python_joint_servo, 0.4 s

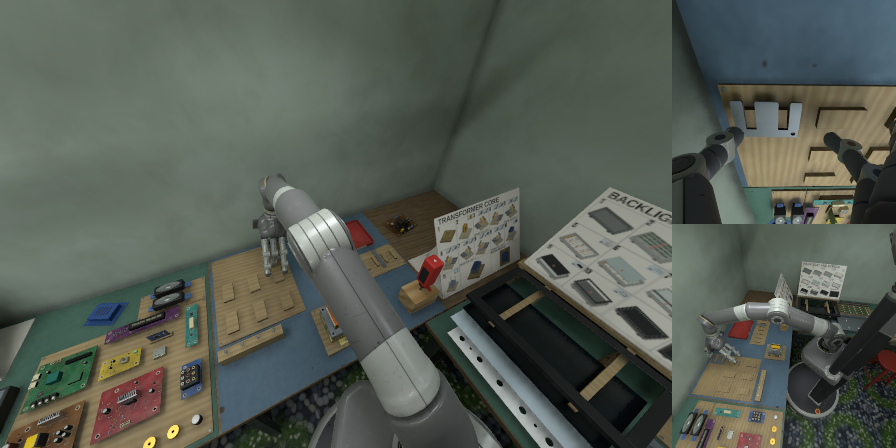R joints -50 56 -14 57 5 84 152, 538 544 53, -18 19 -97, -82 -57 3, 104, tips 0 -64 176, 30 124 157, 0 63 178, -30 125 157. Torso joints 665. Base. Camera 21 172 734, 72 14 -68, 20 -98 0
arm.servo_j([-0.869, 0.981, -0.249, 0.989, 0.079, 1.462, 2.662])
arm.gripper.move(0.104)
arm.move_thumb(0.000, -0.064, 0.176)
arm.move_index(0.030, 0.124, 0.157)
arm.move_middle(0.000, 0.063, 0.178)
arm.move_ring(-0.030, 0.125, 0.157)
torso.move(0.665)
base.move(0.000, 0.000, 0.000)

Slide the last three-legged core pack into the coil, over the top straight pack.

arm.servo_j([-0.850, 1.055, -0.251, 0.846, 0.059, 1.526, 2.658])
arm.move_thumb(0.000, -0.065, 0.176)
arm.move_middle(0.000, 0.062, 0.178)
arm.move_ring(-0.030, 0.124, 0.157)
